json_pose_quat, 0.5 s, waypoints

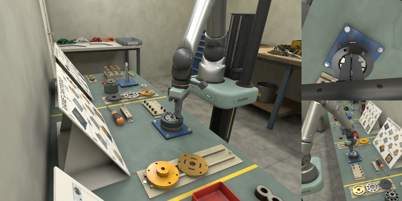R 414 236 76, 0 0 -100, 81 58 0, 2. Base. Camera 816 794 447, -40 -81 -42, -90 44 2
{"arm": {"position": [0.414, 0.236, 0.076], "rotation": [0.000, 0.456, 0.890, 0.001], "gripper": 0.002}, "base": [0.000, 0.000, 0.000]}

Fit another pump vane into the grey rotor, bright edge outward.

{"arm": {"position": [0.414, 0.236, 0.067], "rotation": [0.001, 0.459, 0.888, 0.002], "gripper": 0.000}}
